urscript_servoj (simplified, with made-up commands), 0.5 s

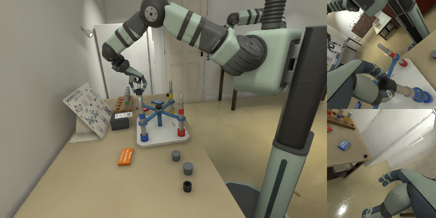R joints 157 53 39 119 68 0 -20, 476 -321 382, -1 0 -100, 97 -26 -1, 64, tips 12 0 105, 20 77 105, 5 77 106, -9 34 55. L joints 133 34 -6 72 -41 -80 -99, 474 341 310, 0 -1 -100, 37 93 -1, 25, tips 12 -21 104, 20 -58 105, 6 -59 105, -8 -36 47. Torso joints 752. Base. Camera -149 755 521, 68 -62 -40, -69 -72 -5
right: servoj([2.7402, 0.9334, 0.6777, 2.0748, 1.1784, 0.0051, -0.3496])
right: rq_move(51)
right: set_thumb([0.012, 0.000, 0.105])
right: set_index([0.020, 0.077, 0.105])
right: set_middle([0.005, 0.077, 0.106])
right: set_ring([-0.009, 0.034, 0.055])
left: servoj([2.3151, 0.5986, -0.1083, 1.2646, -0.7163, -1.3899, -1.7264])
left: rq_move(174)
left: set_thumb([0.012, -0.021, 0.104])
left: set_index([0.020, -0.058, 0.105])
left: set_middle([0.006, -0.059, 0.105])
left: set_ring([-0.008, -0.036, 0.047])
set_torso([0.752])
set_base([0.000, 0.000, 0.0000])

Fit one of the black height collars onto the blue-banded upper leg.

right: rq_move(50)
right: set_thumb([0.013, 0.000, 0.105])
right: set_middle([0.005, 0.078, 0.105])
left: servoj([2.2982, 0.5857, -0.1140, 1.2647, -0.7165, -1.3718, -1.7314])
left: rq_move(221)
left: set_thumb([0.014, -0.031, 0.102])
left: set_index([0.019, -0.054, 0.104])
left: set_middle([0.005, -0.054, 0.103])
set_base([0.000, 0.000, -0.0003])
